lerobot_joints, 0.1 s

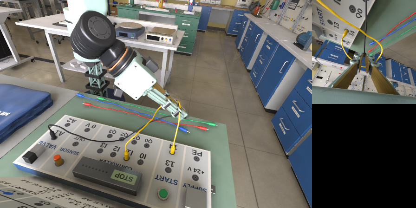R joints 56 67 70 65 51 53, 805 -733 930, 70 23 -68, -37 92 -8, 11. Torso joints 226. Camera 807 -1166 1279, -15 78 -61, 97 25 8
{"j1.pos": 56.4, "j2.pos": 66.8, "j3.pos": 69.6, "j4.pos": 65.5, "j5.pos": 51.1, "j6.pos": 52.7, "grip.pos": 6, "t1.pos": 225.7}

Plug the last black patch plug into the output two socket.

{"j1.pos": 55.0, "j2.pos": 62.6, "j3.pos": 70.1, "j4.pos": 52.4, "j5.pos": 48.5, "j6.pos": 59.1, "grip.pos": 0, "t1.pos": 225.7}
